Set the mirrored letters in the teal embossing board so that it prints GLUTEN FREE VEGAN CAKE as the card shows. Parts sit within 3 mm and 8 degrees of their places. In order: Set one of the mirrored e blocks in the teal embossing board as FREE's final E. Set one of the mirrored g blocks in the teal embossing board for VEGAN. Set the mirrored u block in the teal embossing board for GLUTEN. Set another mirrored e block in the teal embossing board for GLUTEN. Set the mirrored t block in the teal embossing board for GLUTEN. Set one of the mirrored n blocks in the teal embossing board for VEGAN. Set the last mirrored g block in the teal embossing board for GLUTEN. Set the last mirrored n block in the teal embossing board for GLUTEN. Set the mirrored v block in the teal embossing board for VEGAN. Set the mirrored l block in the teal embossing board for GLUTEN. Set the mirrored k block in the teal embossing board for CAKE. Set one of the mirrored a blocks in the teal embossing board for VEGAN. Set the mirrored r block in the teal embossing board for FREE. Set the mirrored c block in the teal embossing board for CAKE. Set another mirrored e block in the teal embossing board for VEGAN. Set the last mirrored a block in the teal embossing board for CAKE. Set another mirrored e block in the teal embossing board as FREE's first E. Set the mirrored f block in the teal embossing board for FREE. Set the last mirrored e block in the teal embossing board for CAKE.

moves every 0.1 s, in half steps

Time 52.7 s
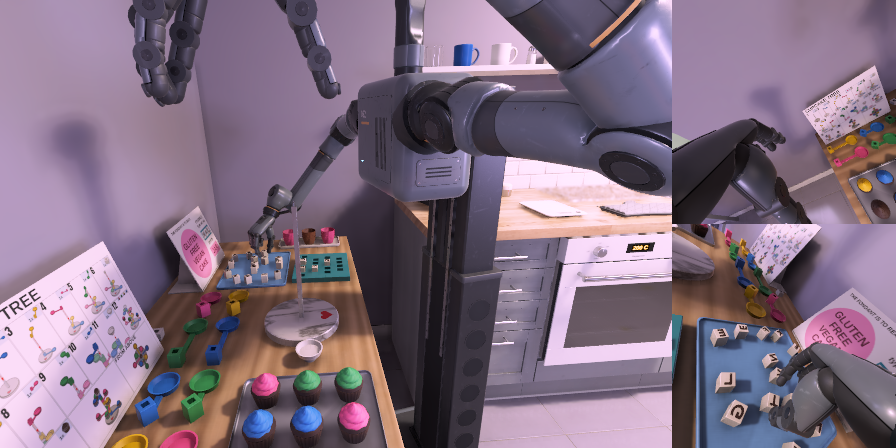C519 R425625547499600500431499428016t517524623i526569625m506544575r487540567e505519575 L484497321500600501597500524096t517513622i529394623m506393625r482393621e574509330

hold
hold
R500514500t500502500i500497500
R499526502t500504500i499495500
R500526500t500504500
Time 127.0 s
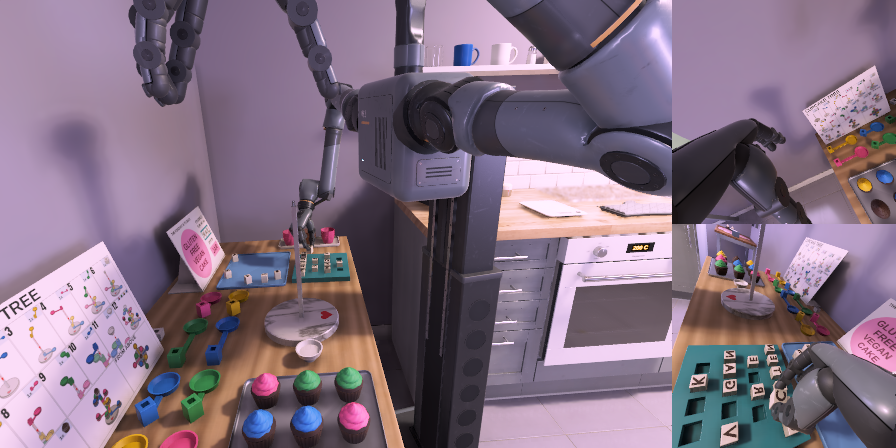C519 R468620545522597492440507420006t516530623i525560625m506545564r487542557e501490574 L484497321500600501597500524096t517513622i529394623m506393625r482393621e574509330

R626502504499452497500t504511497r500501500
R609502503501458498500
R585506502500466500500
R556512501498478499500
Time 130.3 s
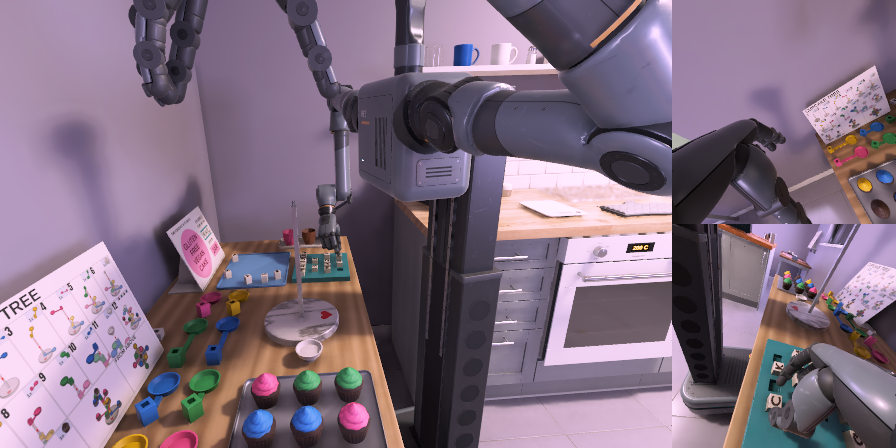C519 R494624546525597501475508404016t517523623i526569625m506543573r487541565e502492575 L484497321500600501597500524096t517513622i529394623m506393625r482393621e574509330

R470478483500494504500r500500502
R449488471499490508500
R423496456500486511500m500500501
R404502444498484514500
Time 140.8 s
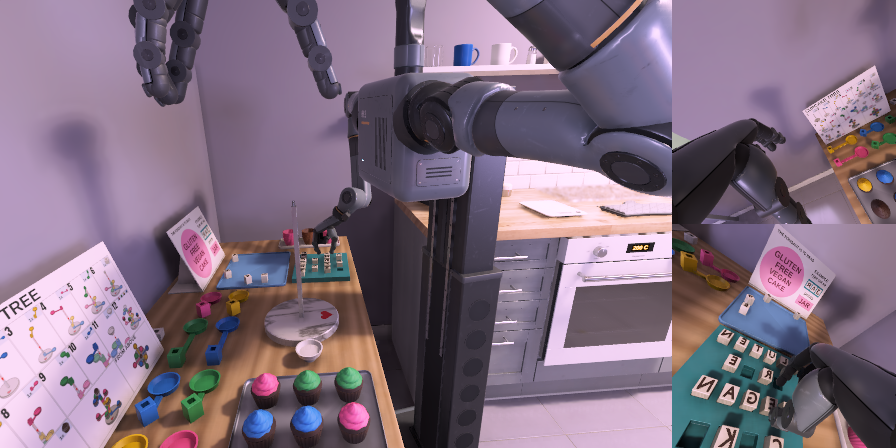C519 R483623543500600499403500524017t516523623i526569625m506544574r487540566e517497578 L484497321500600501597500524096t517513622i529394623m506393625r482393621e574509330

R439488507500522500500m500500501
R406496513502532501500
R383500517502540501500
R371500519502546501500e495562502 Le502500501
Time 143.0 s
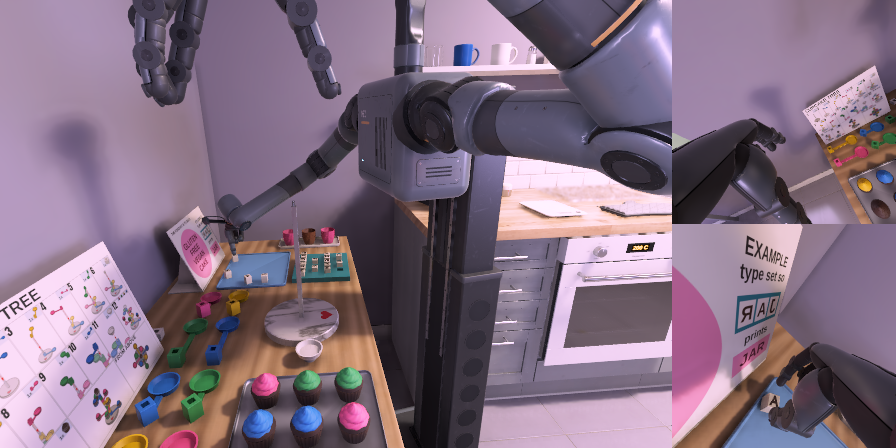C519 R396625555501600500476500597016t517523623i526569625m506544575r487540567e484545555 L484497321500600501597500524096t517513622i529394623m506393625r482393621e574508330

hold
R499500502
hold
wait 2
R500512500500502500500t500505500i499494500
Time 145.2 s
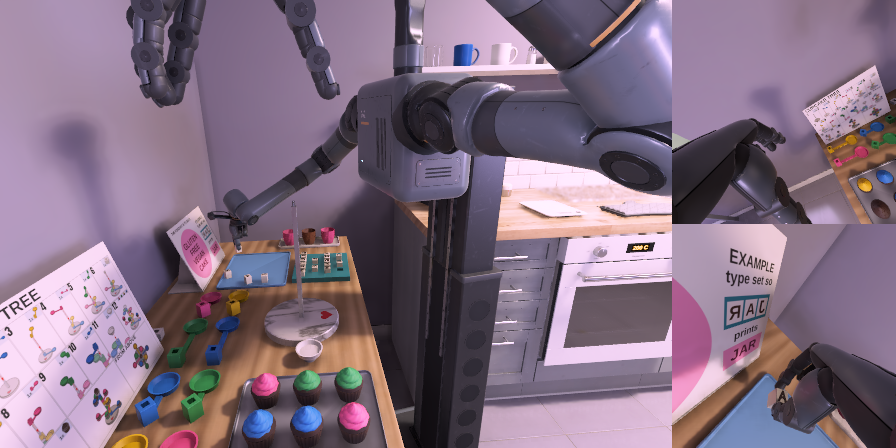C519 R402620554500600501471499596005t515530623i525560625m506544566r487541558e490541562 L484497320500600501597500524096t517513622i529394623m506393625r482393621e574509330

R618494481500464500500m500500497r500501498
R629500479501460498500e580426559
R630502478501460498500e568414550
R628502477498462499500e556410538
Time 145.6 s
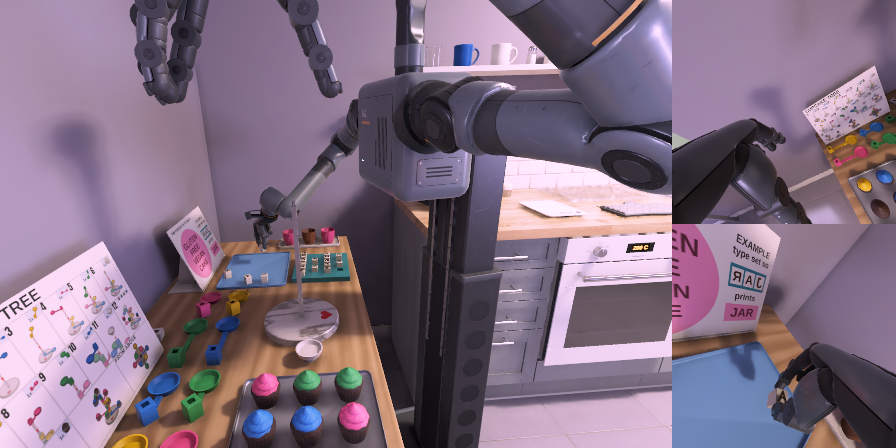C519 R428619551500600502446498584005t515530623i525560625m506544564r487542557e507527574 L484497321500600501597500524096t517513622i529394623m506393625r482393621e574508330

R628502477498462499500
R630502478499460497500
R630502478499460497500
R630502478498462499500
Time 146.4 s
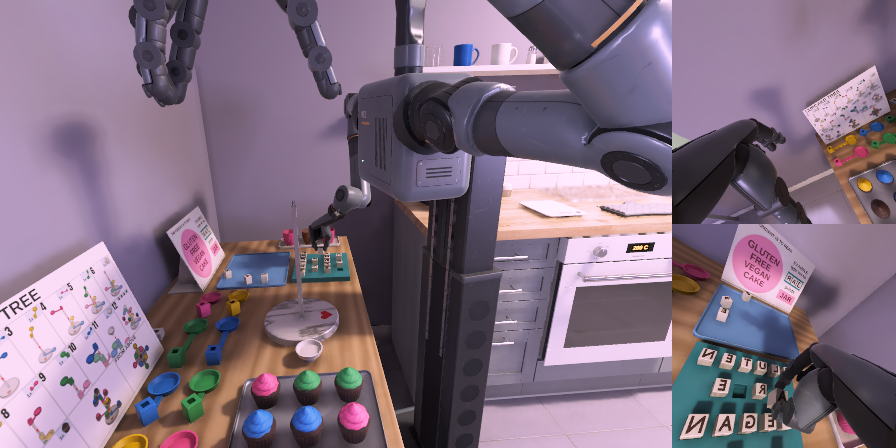C519 R483619541499600502409498542005t515530623i525560625m506544564r487542556e517498578 L484497320500600501597500524096t517513622i529394623m506393625r482393621e574509330

R584508489500474500500t504511497m500501500r500501500e512496503
R554514494500484500500e508512501
R529520499500492500500e514520502
R511526500499496497500e523524501
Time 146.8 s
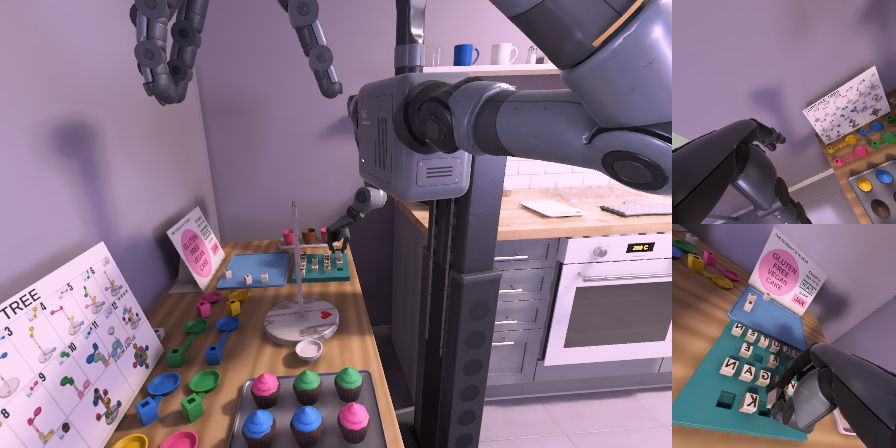C519 R495621539498600502404498529006t516530623i525560625m506545564r486543556e521500579 L484497321500600501597500524096t517513622i529394623m506393625r482393621e574509330

R504526500e523524501
R503516499e511516500
R500506500
hold
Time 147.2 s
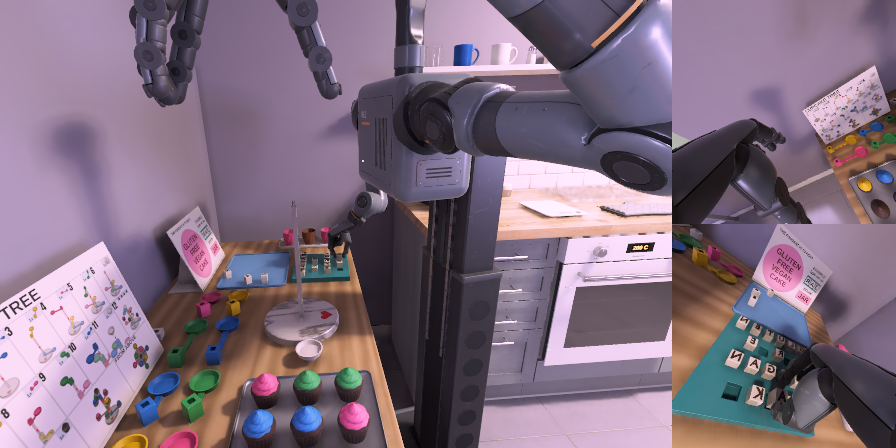C519 R496626539499600501404499528006t516530623i525560625m506545564r486543556e524504579 L484497321500600501597500524096t517513622i529394623m506393625r482393621e574509330

hold
R500500500500498500500
R499504502500494500500
R499508502500492500500
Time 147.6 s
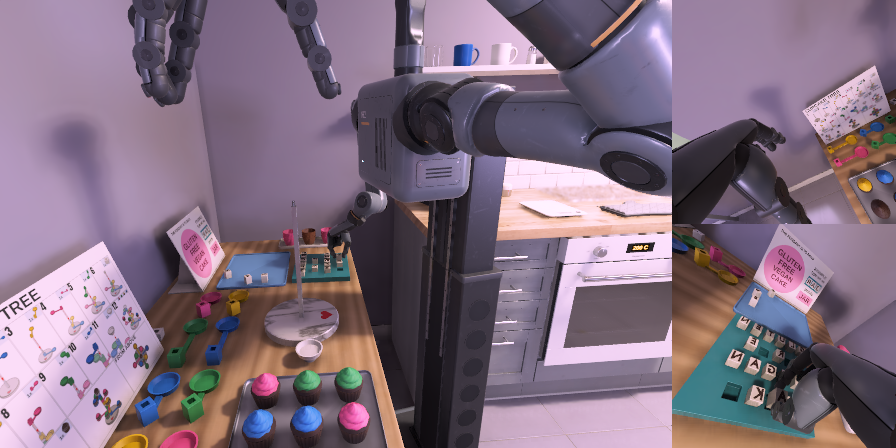C519 R496626539499600501404499527006t516530623i525560625m506545564r486543556e523504579 L484497320500600501597500524096t517513622i529394623m506393625r482393621e574509330

R499510502500494500500
R500510500
R498510499
R499510502
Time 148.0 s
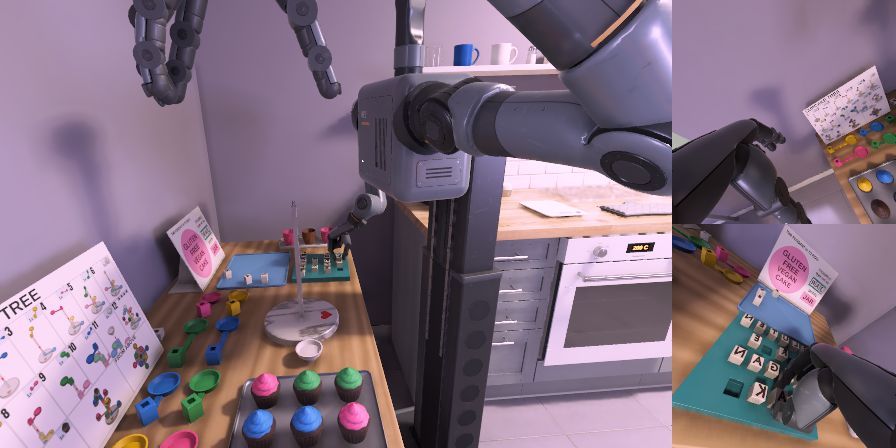C519 R496628539499600501403499524006t517530623i525560625m506545564r486543556e524505579 L484497321500600501597500524096t517513622i529394623m506393625r482393621e574509330

hold
hold
R500500500
hold
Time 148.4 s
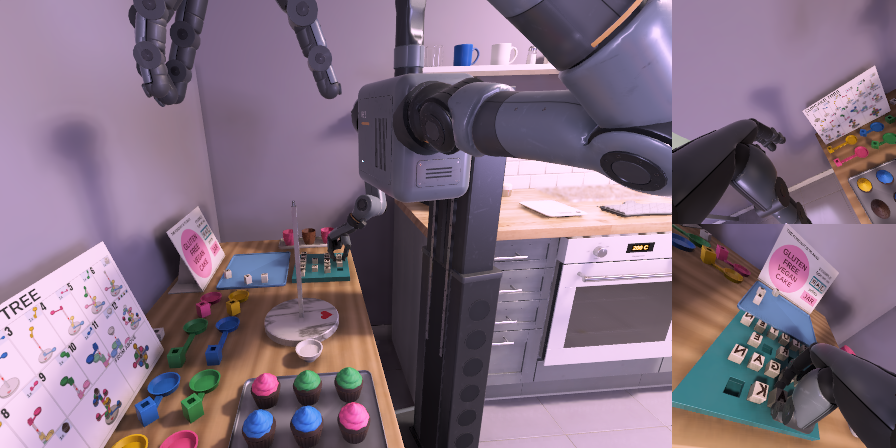C519 R496629539499600501403499524006t517530623i525560625m506545564r486543556e525506579 L484497321500600501597500524096t517513622i529394623m506393625r482393621e574509330

Rt502509498i499491497
Rt501503499i500497499
R500502500t500499500i500501500
Rt500499500i500501500
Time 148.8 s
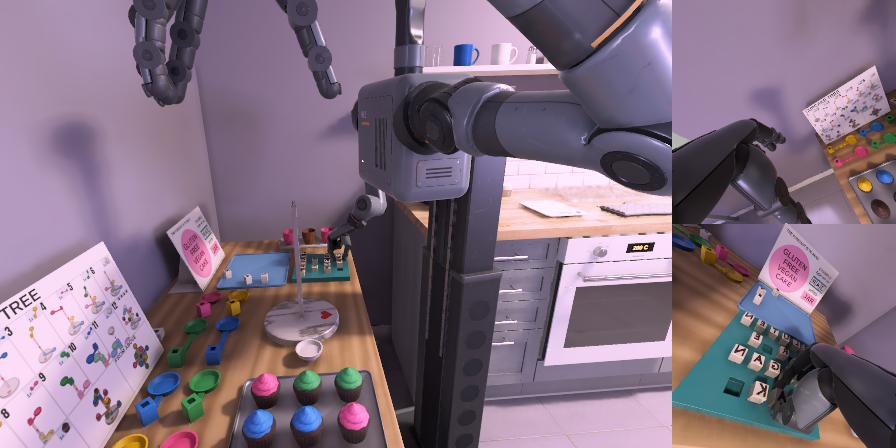C519 R496629539499600501403499524007t516529623i525561625m506545564r486543556e525506579 L484497320500600501597500524096t517513622i529394623m506393625r482393621e574509330

R500502500t500498500i500502500
Rt500498500i500502500
R500498500t501494500i501507500m500500502r500499502
R500496500m500499505r500499505
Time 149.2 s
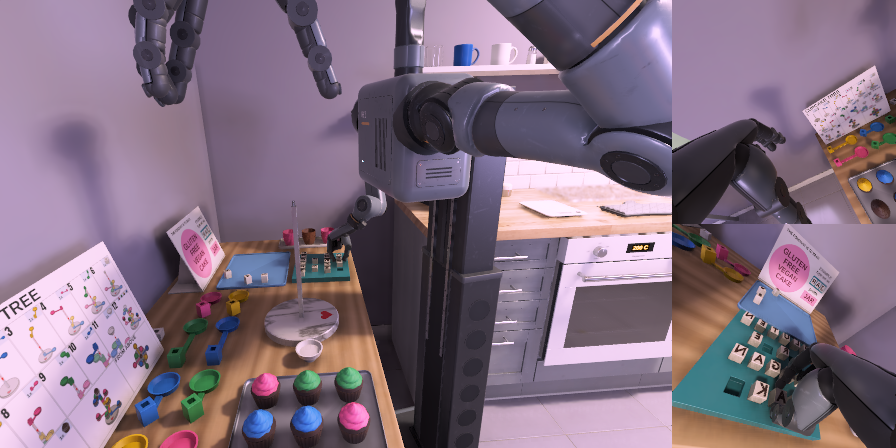C519 R496630539499600501403499524011t516527623i525563625m506545564r486543556e525506579 L484497321500600501597500524096t517513622i529394623m506393625r482393621e574509330

R500494500t500498500m500498507r500499505
R500486500m500499507r500499505
R498478499m500500506r500499505
R496472498r500499504
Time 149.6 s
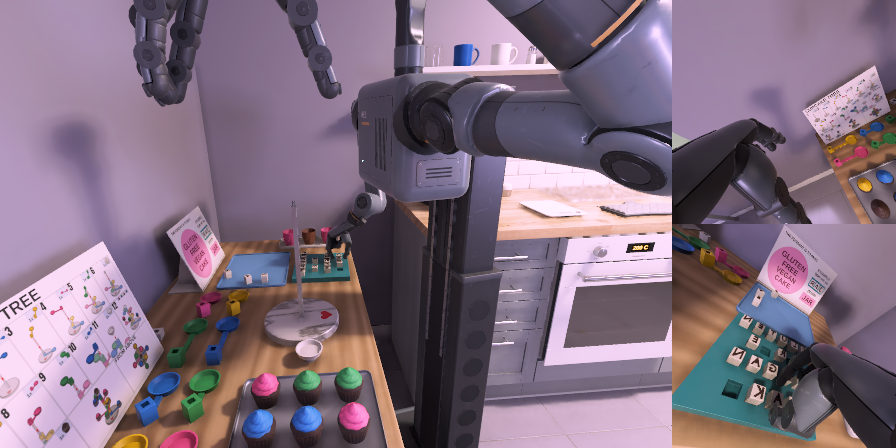C519 R496626539499600501403499524016t517523623i525569625m506543572r487541563e523503579 L484497321500600501597500524096t517513622i529394623m506393625r482393621e574509330

R491472496500498500500r500499503
R468478493500494500500m500500501
R439488490500488500500
R410496483500484500500
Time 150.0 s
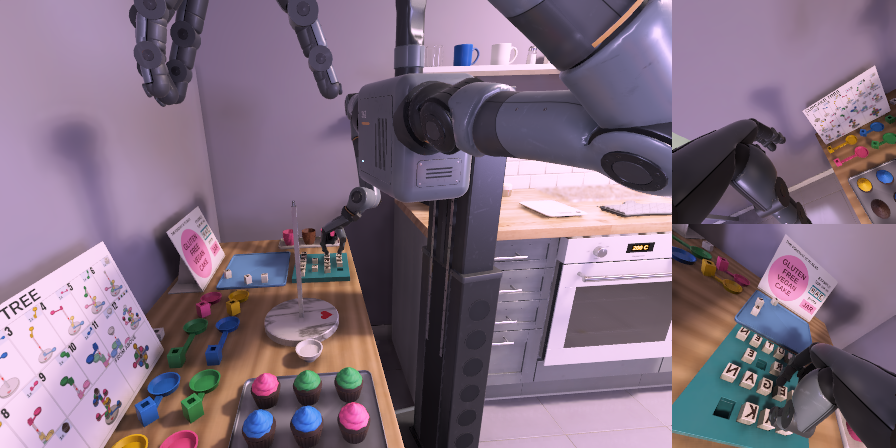C519 R489622538499600501402499519016t517524623i526569625m506543574r487540566e517498578 L484497320500600501597500524096t517513622i529394623m506393625r482393621e574509330

R390500479500480500500
R380500477500478500500
R379500479500476500500
R379500479499476502500
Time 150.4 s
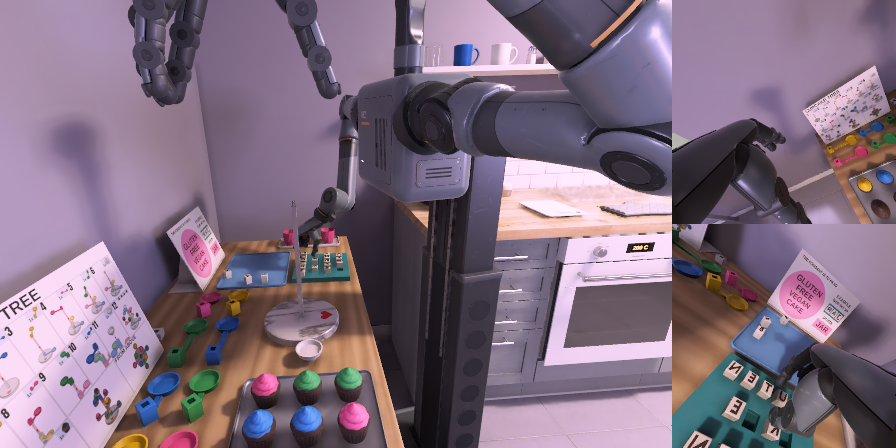C519 R464622533499600501400499504016t517524623i526569625m506543574r487540566e513502578 L484497321500600501597500524096t517513622i529394623m506393625r482393621e574509330

R380498477499478502500e473538498
R378498476500478500500
R377498478502478501500
R379500479501478503500
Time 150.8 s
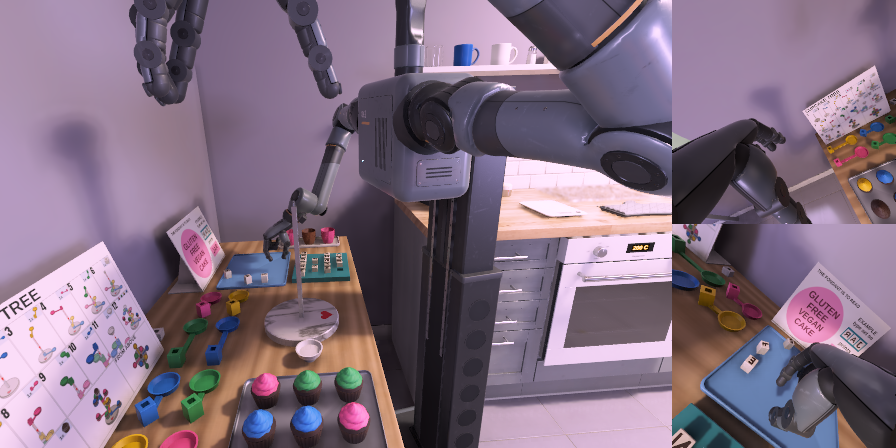C519 R441622529500600501401500489016t517524623i526569625m506543574r487540566e506511577 L484497321500600501597500524096t517513622i529394623m506393625r482393621e574509330

R378498476499478502500
R378498476499478502500
R380498477499478502500
R395504481500482500500
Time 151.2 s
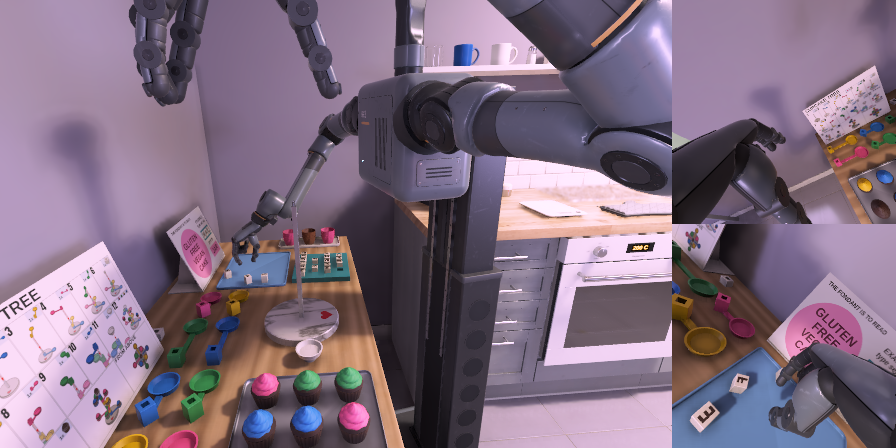C519 R415622524499600501404499473016t517524623i526569625m506543574r487540566e493519572 L484497321500600501597500524096t517513622i529394623m506393625r482393621e574509330

R415508485502486501500
R442512489501490503500
R466510493499494502500
R486506498
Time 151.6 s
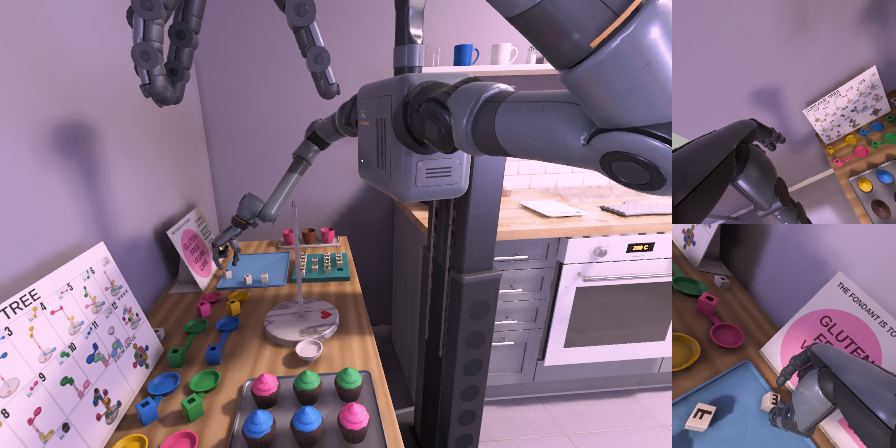C519 R398625521499600501407499463016t517524623i526569625m506543574r487540566e483522566 L484497320500600501597500524096t517513622i529394623m506393625r482393621e574509330

hold
R500500500502500501500
hold
hold
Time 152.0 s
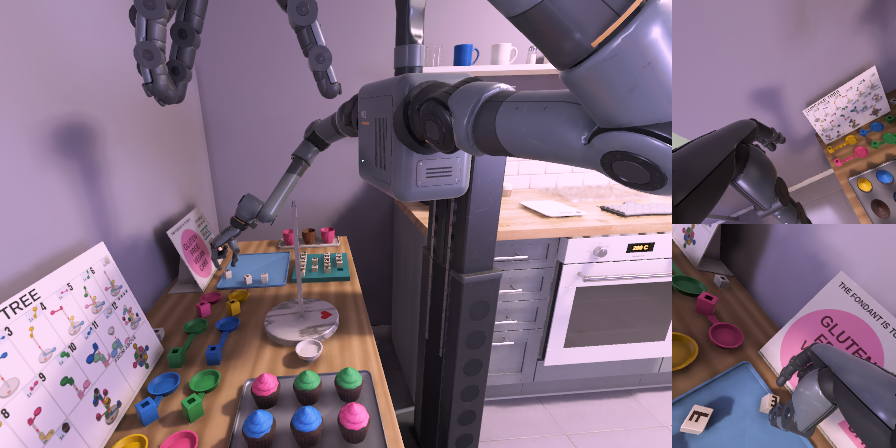C519 R398625521499600501407499463016t517524623i526569625m506543574r487540566e482522566 L484497321500600501597500524096t517513622i529394623m506393625r482393621e574509330

R501512503t500502500i499496500
R501526503500498500500t500504500i499494500
R500528500t500504500
R500520500t500504500i499494499
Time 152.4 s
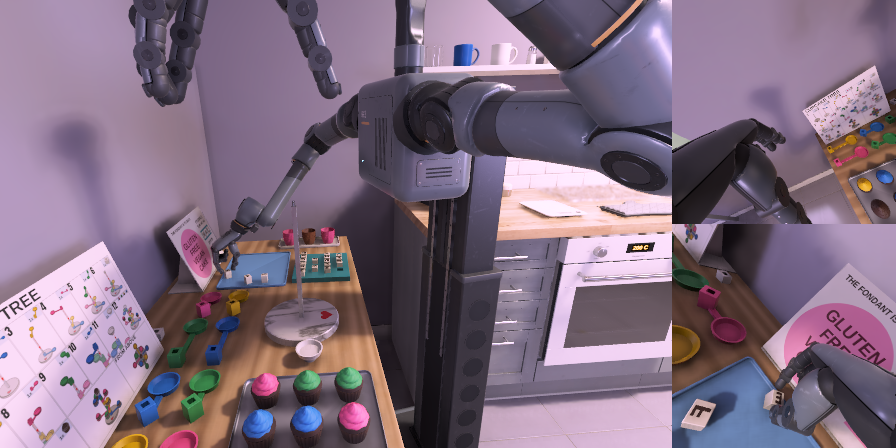C519 R398629521499600501407499462010t517527623i525564625m506543574r487540566e482526565 L484497321500600501597500524096t517513622i529394623m506393625r482393621e574509330

R500512500t500503500i499494499
Rt500503500i499494500
Rt501501500i500498500
Rt501506499i500495498m500500499r500500499
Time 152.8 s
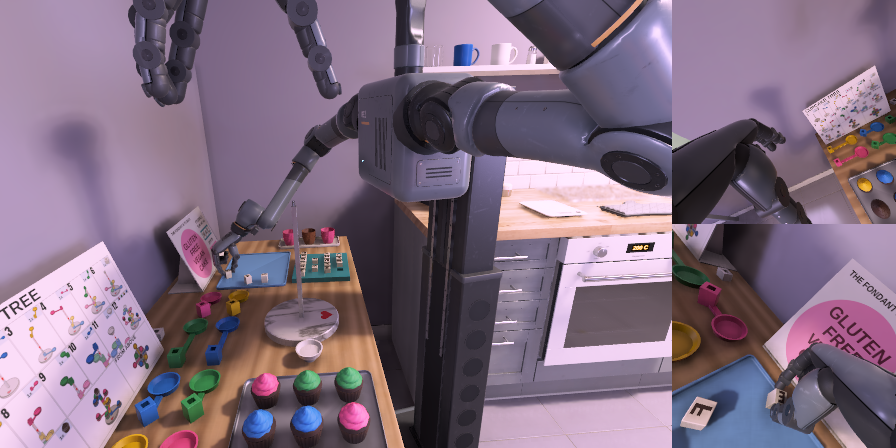C519 R398630521499600501408499462007t516528624i525560626m506543574r487540566e482527564 L484497320500600501597500524096t517513622i529394623m506393625r482393621e574509330

R500498500t501511497i499491496m500500497r500500497
R500494500t501512497i499490496
R500484500t502513497i499489496m500500497r500500497
R500474500m500500497r500500497
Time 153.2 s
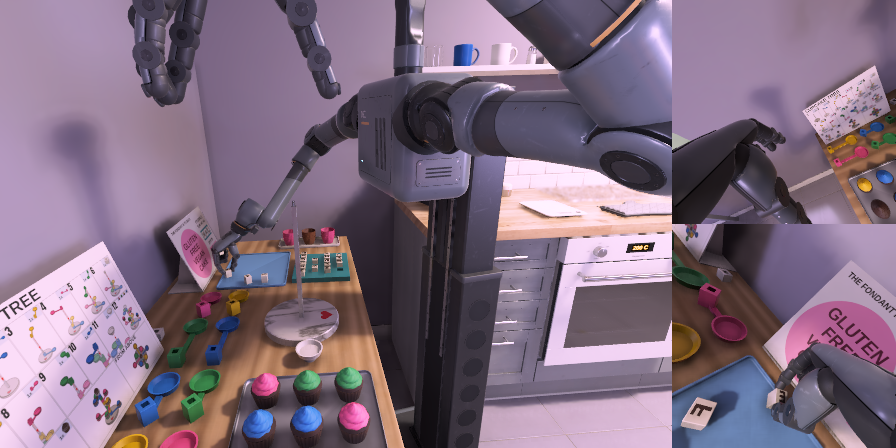C519 R398629521499600501408499462005t515530623i525560625m506543571r487540563e482526565 L484497321500600501597500524096t517513622i529394623m506393625r482393621e574509330

R502462501m500500497
R511458500500502500500t503511497m500500497r500500497e502460512
R529464503498508499500
R553474507498514499500m500500497r500501497
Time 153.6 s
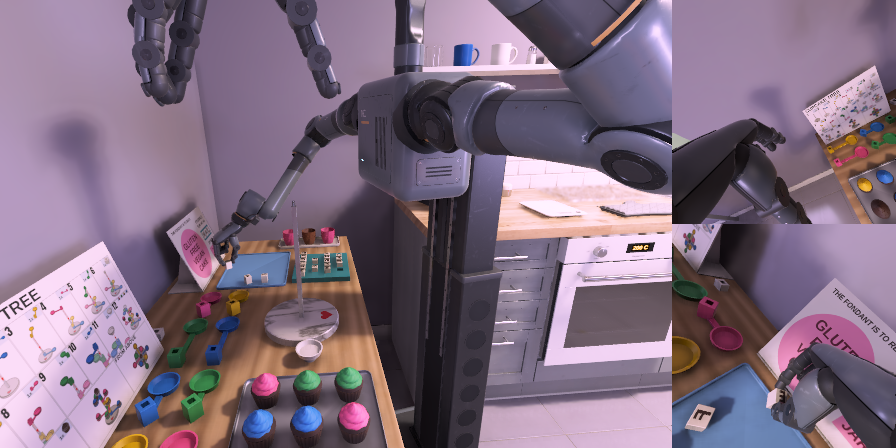C519 R400621521499600501407499464005t516530623i525560625m506544568r487540560e484518568 L484497320500600501597500524096t517513622i529394623m506393625r482393621e574508330

R584488511500520500500
R602496514500524500500
R611502513500528500500m500501498r500501498e560474527
R611502513500528500500
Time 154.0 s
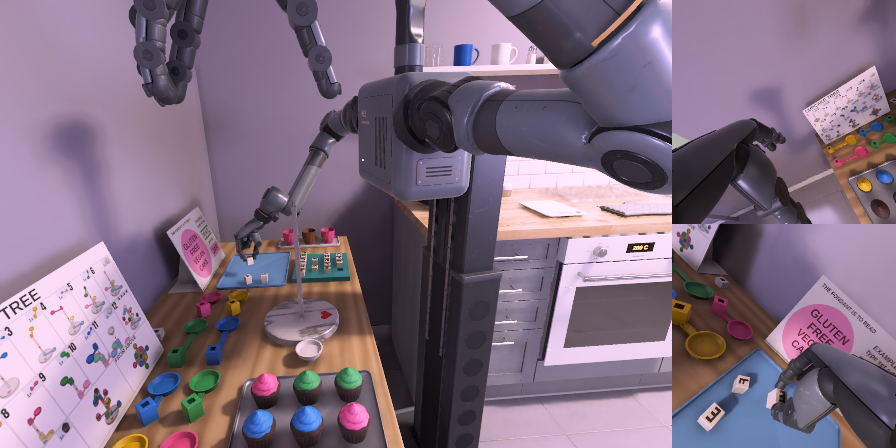C519 R421619524499600501402499481005t516530623i525560625m506544565r487541558e497514574 L484497321500600501597500524096t517513622i529394623m506393625r482393621e574508330

R611502513500528500500
R613502514501530498500
R613502514499530497500
R613500514498528499500
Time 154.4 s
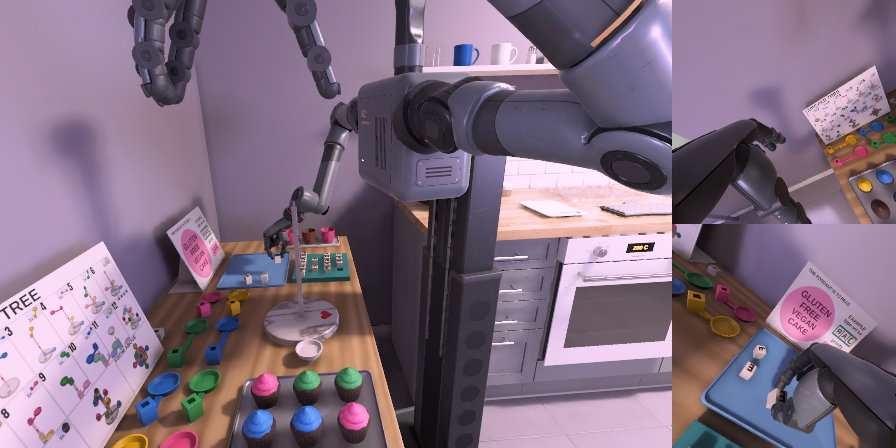C519 R445619527499600501400499503006t516530623i525560625m506545564r487542556e506507577 L484497320500600501597500524096t517513622i529394623m506393625r482393621e574508330

R613500514500528500500
R611502513501528498500e518482503
R594506513501526498500
R573508511500520500500
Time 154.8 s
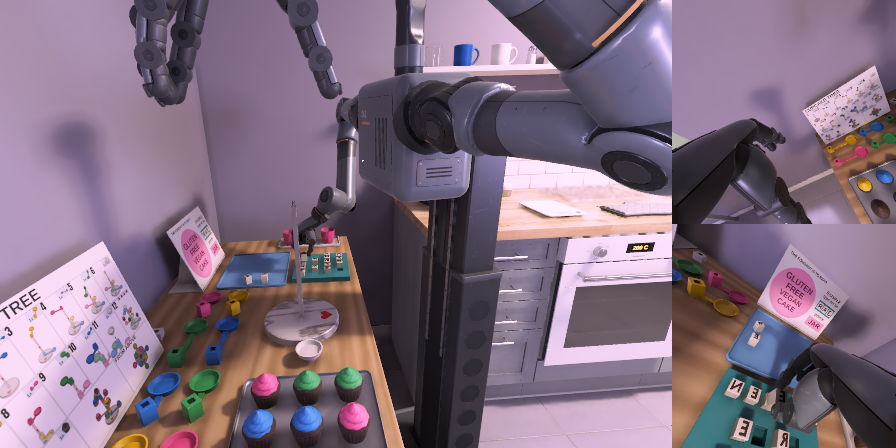C519 R467620530499600501403498522006t516530623i525560625m506545564r487542556e511504578 L484497320500600501597500524096t517513622i529394623m506393625r482393621e574509330

R547512506500512500500
R526520504501506498500
R512526503
R504526502
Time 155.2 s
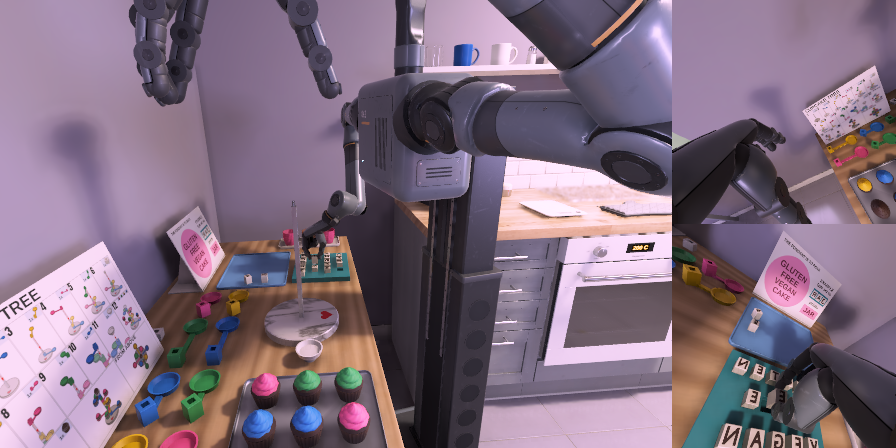C519 R474624531499600502404499528006t516530623i525560625m506545564r487542556e515508578 L484497321500600501597500524096t517513622i529394623m506393625r482393621e574509330

R500518500500500500500
hold
hold
hold
R500502500
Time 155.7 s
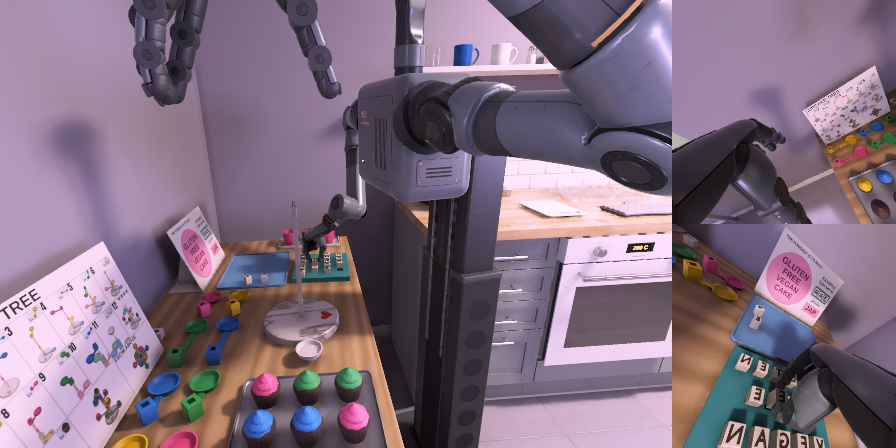C519 R474626531499600502404499528006t516530623i525560625m506545564r487542556e516510578 L484497320500600501597500524096t517513622i529394623m506393625r482393621e574509330

R499506502500498500500
R499508502500496500500
R500510500
R498510499t504512497m500500499r500501500
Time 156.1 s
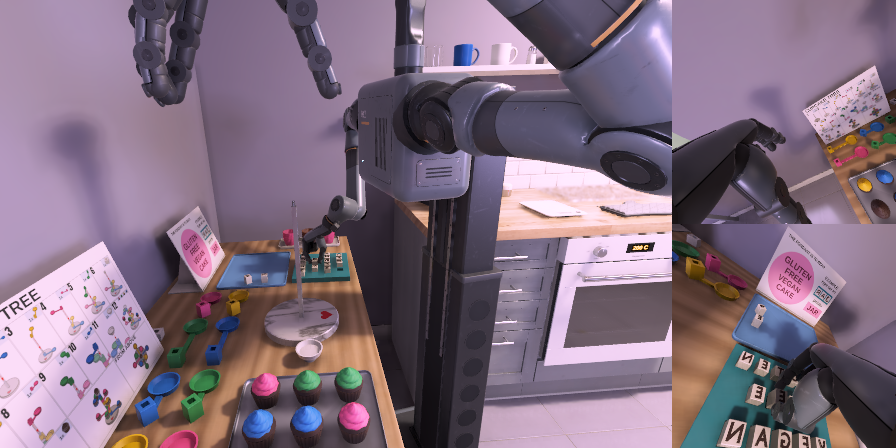C519 R474628531499600502404499526006t516530623i525560625m506545564r487542556e516511578 L484497321500600501597500524096t517513622i529394623m506393625r482393621e574509330

R500510500
R500506500
hold
hold
R500500500
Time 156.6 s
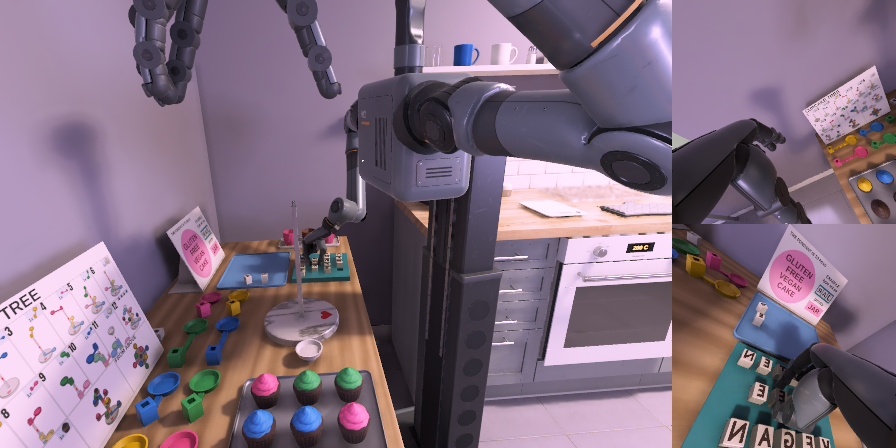C519 R474629531499600502404499526006t517530623i525560625m506545563r486543556e517513578 L484497321500600501597500524096t517513622i529394623m506393625r482393621e574509330

hold
R500502500t501506499i499494499
Rt500499500i500499500
R500502500i500501500
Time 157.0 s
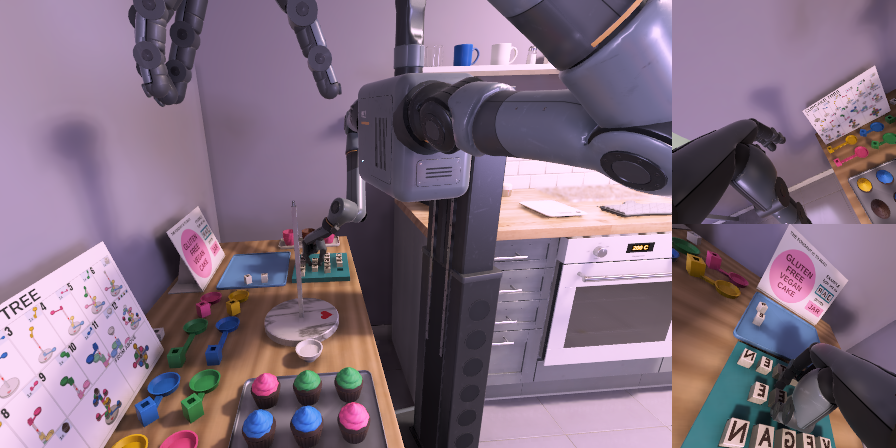C519 R474629531499600502404499526008t516528624i525561625m506545563r486543556e517513578 L484497321500600501597500524096t517513622i529394623m506393625r482393621e574509330

R500502500t500498500i500501499
Rt500498500i500502500
Rt500498500i500503500
R500498500t501495500i501507500m500499504r500499504
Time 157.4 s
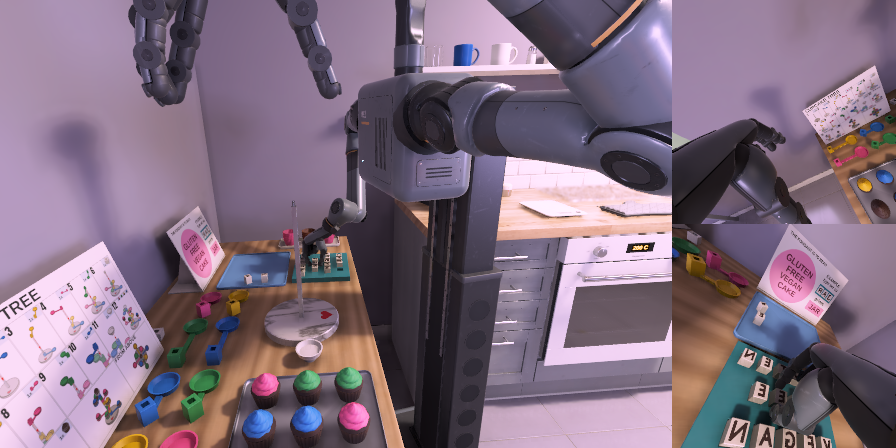C519 R474629531499600502404499526011t516526624i525563625m506545563r486543556e517514578 L484497321500600501597500524096t517513622i529394623m506393625r482393621e574509330

R500496500t501497500m500499507r500497506
R500490500m500498507r500497507
R500480500m500500506r500499505
R498474499m500501505r500500504
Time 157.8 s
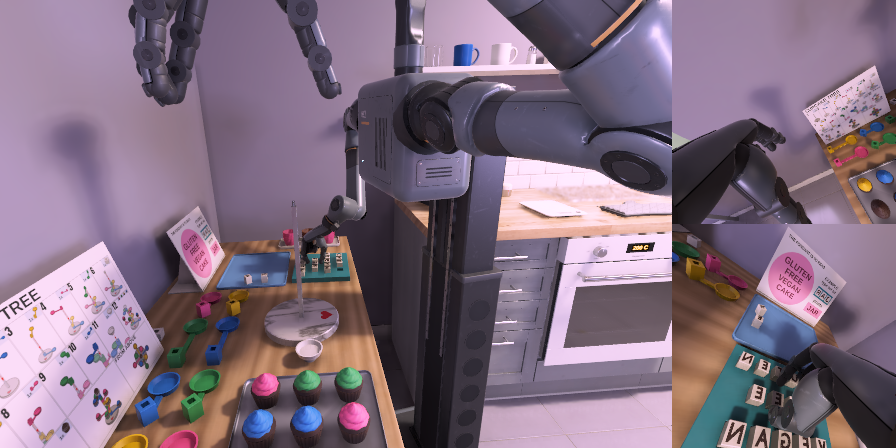C519 R474627531499600502404499526016t517523624i525569625m506543571r487540563e516511578 L484497321500600501597500524096t517513622i529394623m506393625r482393621e574509330

R494472498500502500500r500500503
R479474494497510501500r500500502
R458482487494522500500m500500501
R432492476491534501500
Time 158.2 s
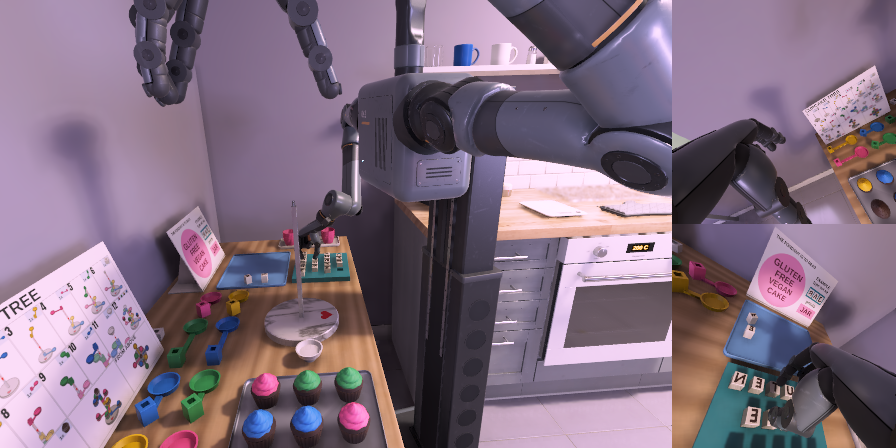C519 R468622529499600498407500537016t517523624i526569625m506544574r487540566e514508578 L484497321500600501597500524096t517513622i529394623m506393625r482393621e574509330

R405500468488546504500e491576490
R390504462486552503500e483596482
R385502459485556505500e477606471
R387500460486556507500e472610458
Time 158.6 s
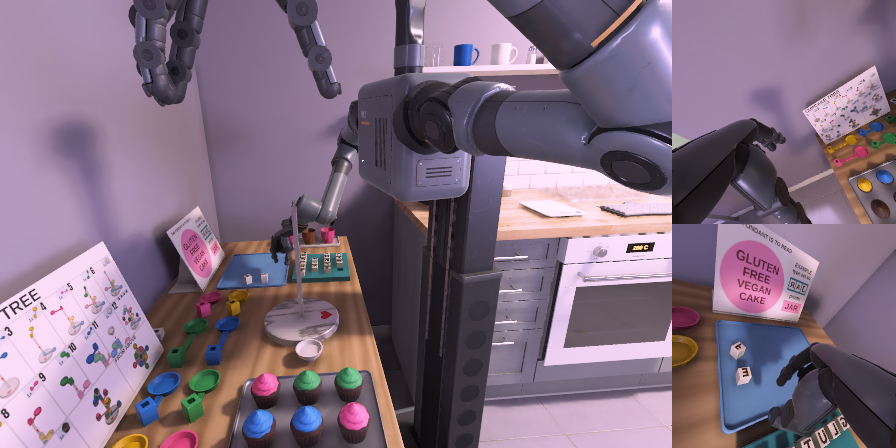C519 R445622520493599489428503570016t517523624i526569625m506544575r487540566e511527575 L484497321500600501597500524096t517513622i529394623m506393625r482393621e574509330

R389500459487556510500e462608445
R399504463490552509500e456596439
R412508466493544508500e456578439
R436512476493532508500
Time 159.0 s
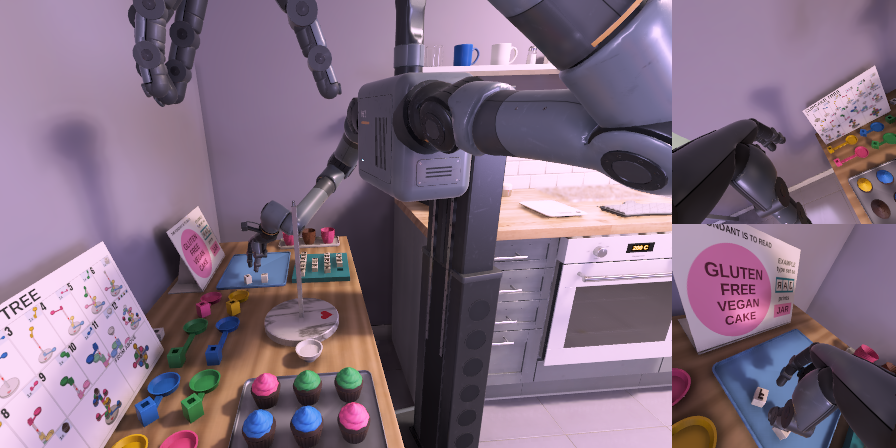C519 R424624512483597485457506590016t517523624i526569625m506544575r487540566e502547562 L484497320500600501597500524096t517513622i529394623m506393625r482393621e574508330

R460514486496520505500
R479510494498510504500
R493504497
hold
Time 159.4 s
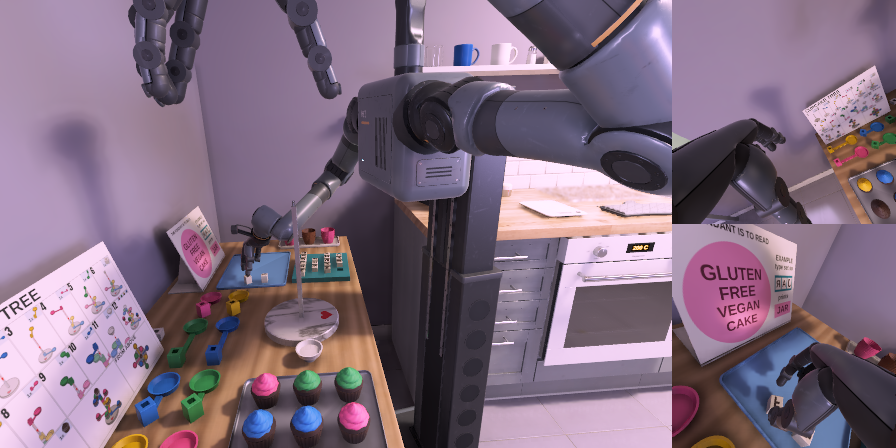C519 R420625510480597485463507593016t517523624i526569625m506544575r487540566e499553557 L484497321500600501597500524096t517513622i529394623m506393625r482393621e574508330

hold
hold
R500514500t500505500i500496500
R500526500
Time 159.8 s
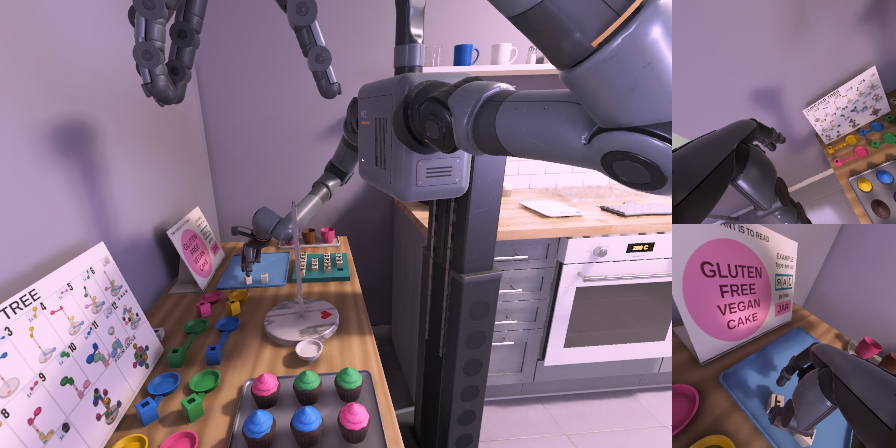C519 R420627510480597485463507593013t517525624i525567625m506544575r487540566e499553557 L484497320500600501597500524096t517513622i529394623m506393625r482393621e574508330

R502526501t500505500i500496500
R502520501t500504500i500496500
R500512500t500504500i500496500
R500506500t500504500i500496500
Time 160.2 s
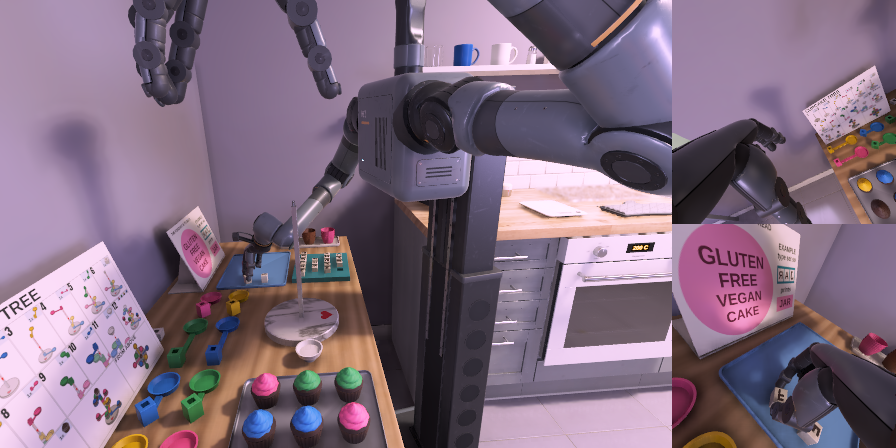C519 R420631510480597485463506593007t517530624i525563625m506544575r487540566e500554555 L484497321500600501597500524096t517513622i529394623m506393625r482393621e574508330

R500500500t500501500i500499500
Rt500505498i499495498m500500499r500500499
R499496502t501509497i499490497m500500497r500500497
R499492502t501511496i499489496
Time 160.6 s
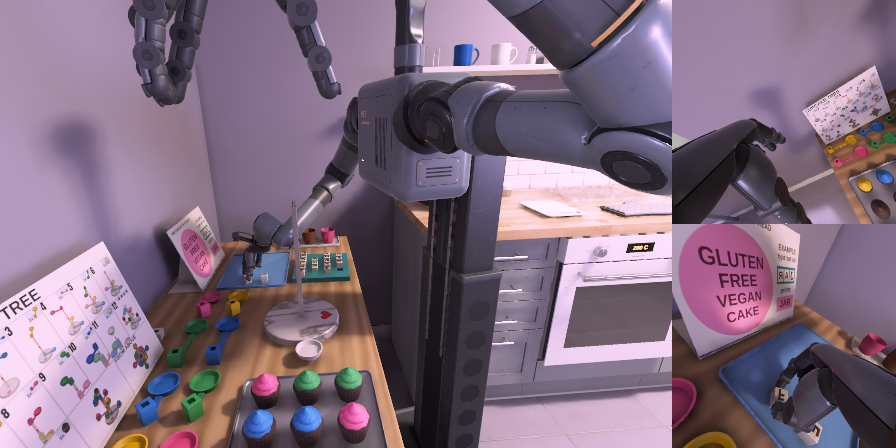C519 R420631510480597485463506593005t516531623i525562625m506544573r487540565e500554555 L484497321500600501597500524096t517513622i529394623m506393625r482393621e574508330

R500484500t502511497m500500497r500500497
R500474500i499489496m500500497r500500497
R502464501m500500497e497484514
R504460502500494500500m500500497r500500497
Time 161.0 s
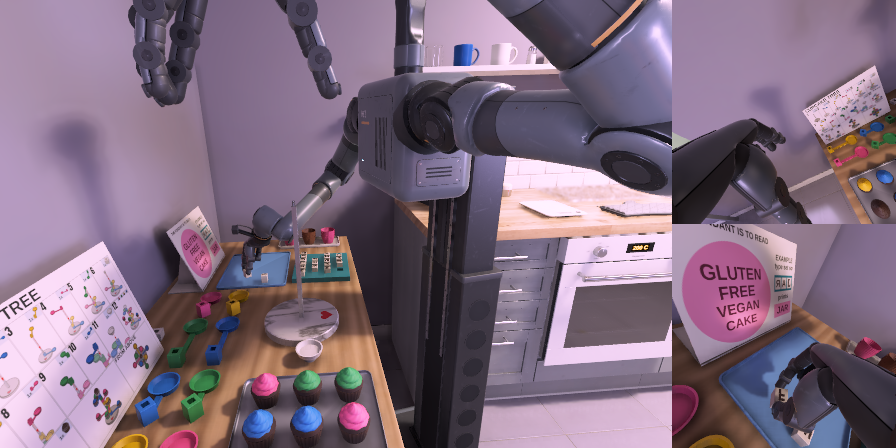C519 R420624510480597485462506592005t516531623i525561624m506544569r487540561e500553557 L484497320500600501597500524096t517513622i529394623m506393625r482393621e574508330

R509466506500480500500
R514474512501464498500m500500497r500501497
R522484520500446500500
R530494523500432500500e524406562
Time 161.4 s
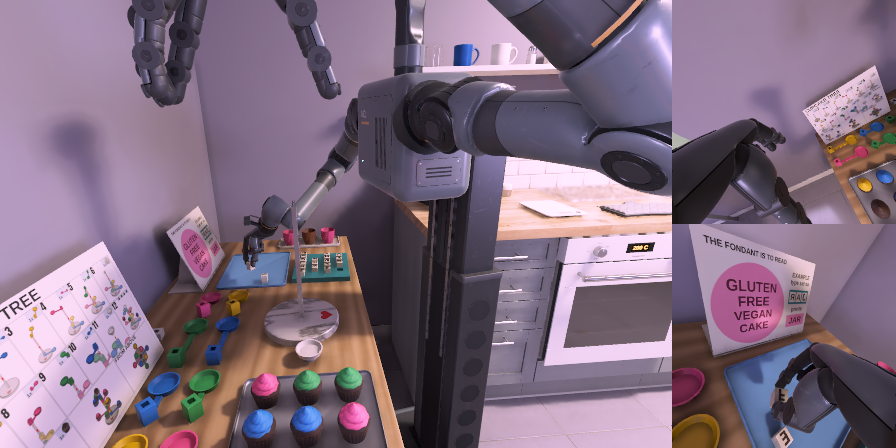C519 R423620513484597481441506580005t516531623i525561624m506544566r487541558e503542566 L484497320500600501597500524096t517513622i529394623m506393625r482393621e574508330

R534498523500424500500m500500497r500501498e519394555
R534500523498422499500
R531500524498424499500
R531500524498424499500
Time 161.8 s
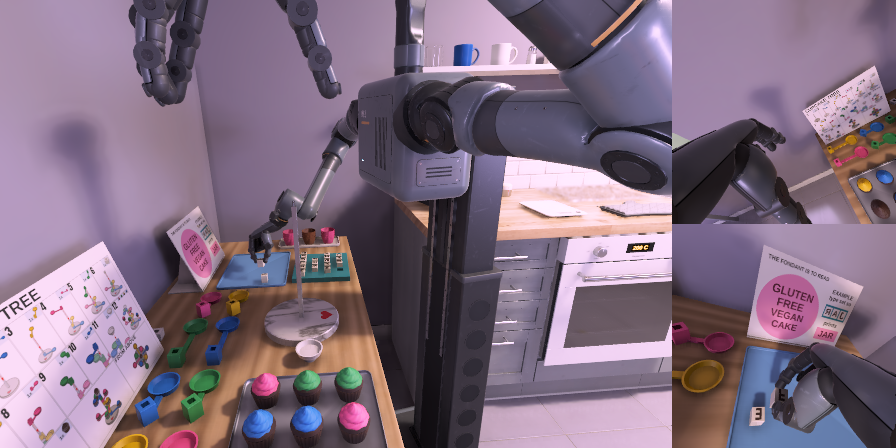C519 R431619518499597476405506530005t516531623i525561624m506544564r487542556e506522575 L484497321500600501597500524096t517513622i529394623m506393625r482393621e574508330

R531500524498424499500
R532502522498424499500
R532502522498424499500
R533502524498422499500
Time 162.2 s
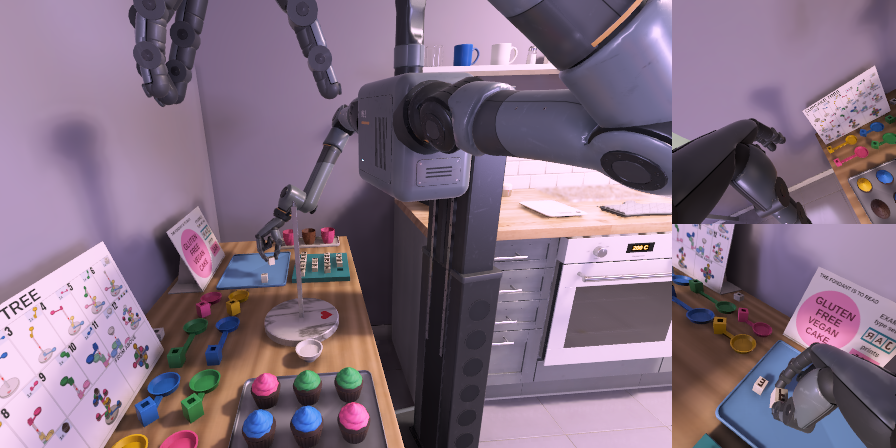C519 R437620522511597478402506482005t516531623i525561624m506544563r487542556e507510577 L484497321500600501597500524096t517513622i529394623m506393625r482393621e574508330

R533500524501422498500t504511498m500501500r500501500
R532500522501424498500
R530500521498424499500e486502497
R532500522498424499500e486512497
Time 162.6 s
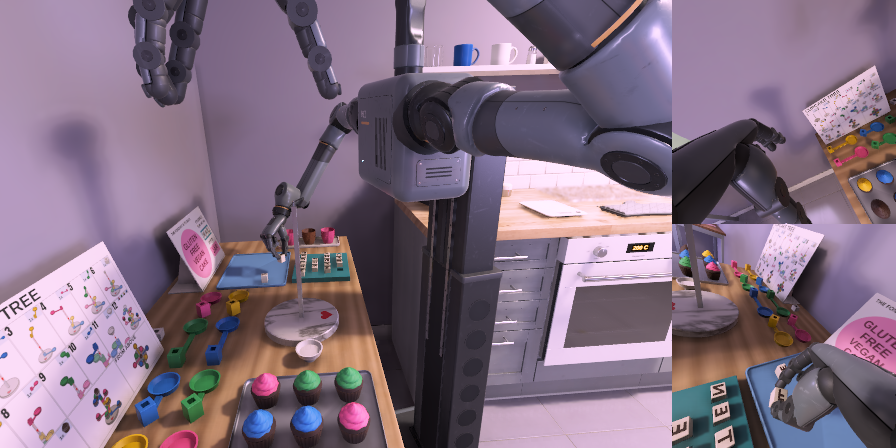C519 R444620527521597488427507432005t517531624i525561624m506545563r486543556e505508577 L484497320500600501597500524096t517513622i529394623m506393625r482393621e574509330

R535500521499424497500e483514495
R535500521501424498500
R535500521501424498500
R536500519501424498500
